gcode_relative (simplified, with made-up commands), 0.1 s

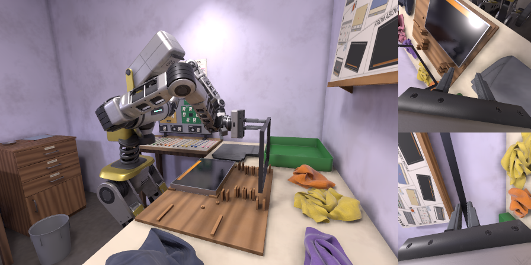R 573 -22 274, 99 -12 0, 0 0 -100, 13. L 362 270 158, 18 -55 -81, -24 78 -58, 48. Base. Camera 551 -804 401, -28 94 -20, 96 28 -4

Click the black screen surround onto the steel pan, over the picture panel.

T1 G91 G1 X-1.4 Y0.7 Z0.0 A0.0 B0.5 C0.0 S0.0
